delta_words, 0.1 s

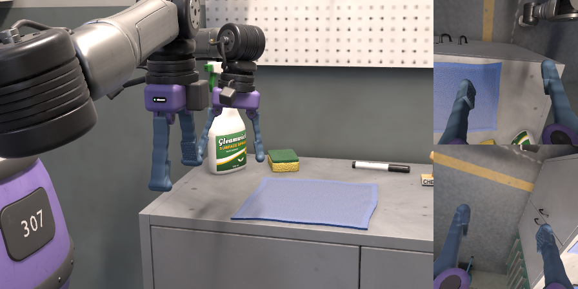R -63 264 869, 0 100 0, 32 0 95, 100. L 14 344 1228, -13 99 -10, -99 -13 -4, 100. Camera 485, -1 26 97, 100 3 0

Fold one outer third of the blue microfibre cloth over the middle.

R right 0 L right 1 down 4 away 2 tipnear 1 ccw 10 tipright 1 close 6
